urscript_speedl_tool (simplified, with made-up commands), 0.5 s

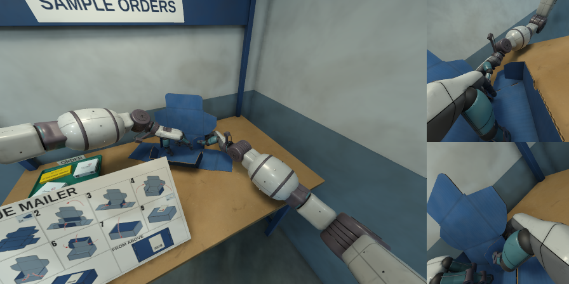R -75 508 618, -95 30 12, 16 11 98, 20, tips 21 47 150, 30 90 154, 6 84 153. L -176 531 563, 22 97 4, -96 23 -15, 62, tips 21 -2 153, 21 -114 155, 9 -54 93. Base. Head 3 40. Camera 567, 0 64 77, 100 0 0

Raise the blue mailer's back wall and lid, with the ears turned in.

right: speedl(in_tool([-0.002, 0.000, 0.000, 0.00, 0.00, 0.00]), a=5)
right: rq_move(255)
right: set_thumb([0.002, 0.013, -0.003])
right: set_index([0.000, -0.013, -0.001])
right: set_middle([0.000, -0.011, -0.001])
left: speedl(in_tool([0.000, 0.000, 0.000, 0.00, 0.00, 0.00]), a=5)
left: rq_move(114)
left: set_thumb([0.000, 0.000, 0.000])
left: set_index([0.000, 0.000, 0.000])
left: set_middle([0.000, 0.000, 0.000])
set_base([0.000, 0.000, 0.000])
set_head([0.00, 0.00])
